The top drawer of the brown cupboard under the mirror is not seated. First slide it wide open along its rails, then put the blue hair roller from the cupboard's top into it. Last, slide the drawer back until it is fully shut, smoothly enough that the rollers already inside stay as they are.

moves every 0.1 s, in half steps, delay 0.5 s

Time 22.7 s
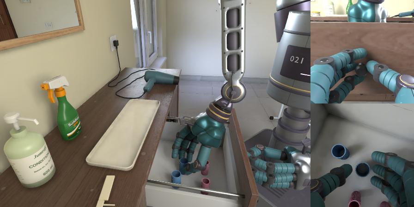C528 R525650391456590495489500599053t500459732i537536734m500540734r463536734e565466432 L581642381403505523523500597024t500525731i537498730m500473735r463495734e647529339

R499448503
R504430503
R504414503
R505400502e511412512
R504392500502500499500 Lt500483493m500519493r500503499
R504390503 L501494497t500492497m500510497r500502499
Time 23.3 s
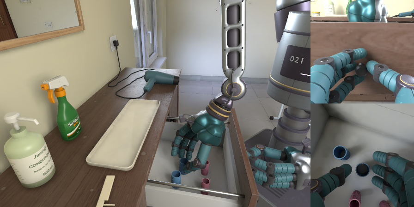C528 R525647391456590495488500599053t500458732i537539735m500539734r463539735e565463432 L581642381403505523523500597024t500525731i537498730m500473735r463495734e647529339

R504390503 L495494498t500501500m500500501r500499500
R506390503 L484494500i500499500m500499500
R508390507e530412525 L474494503t500501500i500498500m500498500r500497500
R513396523 L458494507t500502500i500497500m500497500r500496500
R518404545 L445494512t500503500i500496500m500495500r500494501
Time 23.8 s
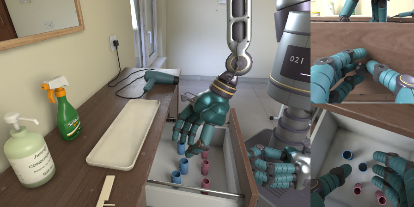C528 R526624391456589494488501599053t500458732i537539735m500539734r463539735e567441436 L581642381403505523523500597024t500525731i537498730m500473735r463495734e647530339

R524416564 L429494517t500511500i500482502m500489500r500488500
R530430579 L418494518t500519501i500474503m500483500r500474501
R533442589 L410494520t500525501m500479501r500462501
R534446593 L411494525t500524502i500479503m500479501r500474501
R533450589 L409494525t500519501i500484503m500483501r500487501e458490532
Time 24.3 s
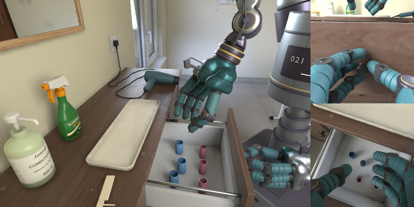C528 R528596392456589494487501599053t500458732i537539735m500539734r463539735e574416443 L577642381403505523523499597027t500527731i537497730m500472734r463495733e646529340

R530456579 L409494525t500503501i500488502m500497501r500499501
R522466561 L407494522t500493501i500492502m500509501
R515478544 L408494519t500489500r500502500
R509488525 L409496521t500489500m500512500
L410496523t500495498i500500501m500501499r500504499
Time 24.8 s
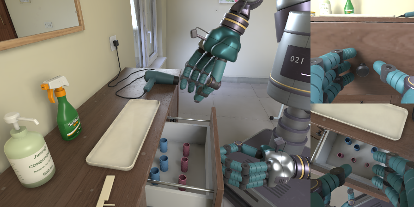C528 R535577412455589493487501599053t500458732i537539735m500539734r463539735e579396460 L557642385403504523523499597065t500547731i537472733m500454734r463462734e639529345

R502498503 L411496522t500488497i500504500m500504499r500507499
L411494522t500483495i500507499m500506498r500509498
L420494521t500487497i500505499m500506499r500506499
L432494522t500504502i500494501m500501501r500495501
L450496517i500491502
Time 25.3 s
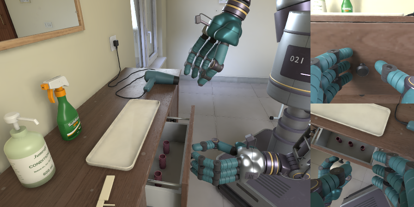C528 R540569426456589494487501599053t500458732i537539735m500539734r463539735e582387472 L534642391403504523523500597061t500546732i537464734m500457735r463461735e631529353

R501498502 L466496512t500511504i500490503
L479496507t500505502i500490503
Lt500503501
L496496500t500503500i500492502
Li500492502
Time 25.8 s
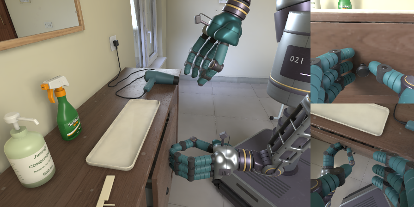C528 R540569426456590495488500599053t500458732i537539735m500539734r463539735e582387471 L514642395403503523523499597041t500532729i537468732m500463733r463468733e625531362

Lt500502500
L494496501t500499500
L489496501t500499500
L485496502i500493503
L485496502t500499500
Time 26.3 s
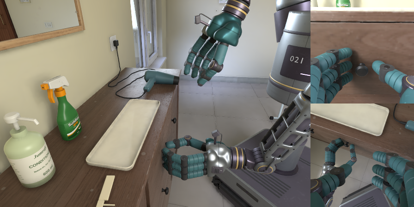C528 R540569426456590495488500599053t500458732i537539735m500539734r463539735e582387471 L509642397403504522522500597053t500542732i537462734m500461735r463462735e624531364

L486496503
L486496503
L483494503
L481494504
L503496501500500500500i500494502
L502496499499502498500
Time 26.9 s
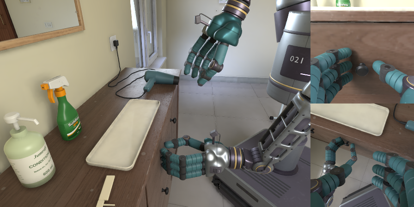C528 R540569426456590495488500599053t500458732i537539735m500539734r463539735e582387471 L507642397403504522522500598053t500542732i537461735m500461735r463462735e623532365

Li500498500
R503496501 Li500504499
L498494501i500504499
Li500505499
L501494502499502498500i500505499
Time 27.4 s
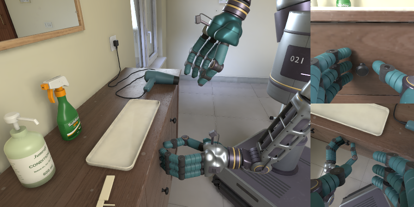C528 R540569426456590495488500599053t500458732i537539735m500539734r463539735e582387471 L507642397402503521521500598052t500541732i537458736m500461735r463462735e624533366

L509492500
L520488496
L541486491i500501500
L555484488i500499500
L571482483
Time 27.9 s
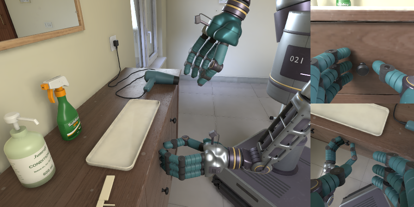C528 R540569426456590495488500599053t500458732i537539735m500539734r463539735e582387471 L506642397402504522522500598052t500541732i537459735m500461735r463462735e623532365

L581480480
L576480481501502502500
L564482483
L545486491
L528490493
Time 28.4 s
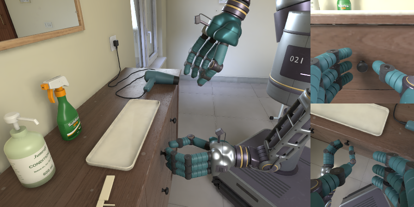C528 R540569426456590495488500599053t500458732i537539735m500539734r463539735e582387471 L514640396403506522522500598052t500541732i537462734m500461735r463462735e624527360

L512494498
hold
L504498503
hold
hold
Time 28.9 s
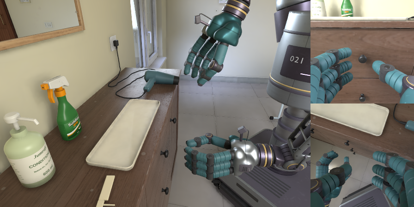C528 R540569426456590495488500599053t500458732i537539735m500539734r463539735e582387471 L531636391403507522522500598052t500541732i537461734m500461735r463462735e629521350

L500496500
hold
L498496501
hold
hold
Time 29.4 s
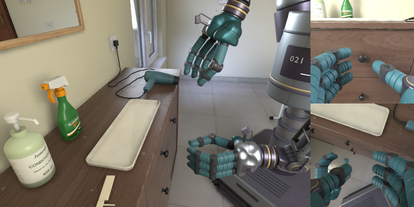C528 R540569426456590495488500599053t500458732i537539735m500539734r463539735e582387471 L533635391403505522522500597052t500541732i537461734m500461735r463462735e630522350

hold
hold
hold
hold
hold
hold
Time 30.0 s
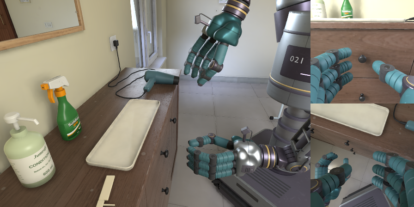C528 R540569426456590495488500599053t500458732i537539735m500539734r463539735e582387471 L533635391403505523523500597052t500541732i537461734m500461735r463462735e629522350

hold
hold
hold
hold
hold
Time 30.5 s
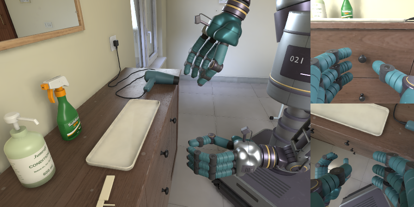C528 R540569426456590495488500599053t500458732i537539735m500539734r463539735e582387471 L533635391403505522523500597052t500541732i537461734m500461735r463462735e629522350

done
